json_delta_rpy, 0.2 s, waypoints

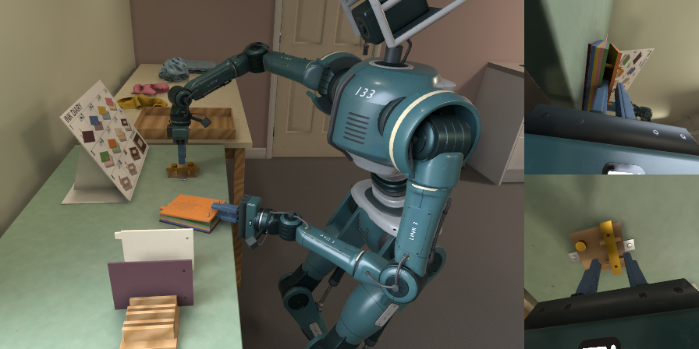R 492 -403 62, 1 0 -100, 15 99 0, 40. L 427 -87 41, 84 -54 0, 0 0 100, 13. Base. Camera 572 801 604, -26 -86 -45, -96 26 5

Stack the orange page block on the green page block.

{"right": {"position": {"x": -0.1, "y": 0.2, "z": 0.4}}, "left": {"position": {"x": -13.4, "y": 10.9, "z": 4.1}, "rotation": {"roll": 1.2, "pitch": -0.6, "yaw": 0.5}}}
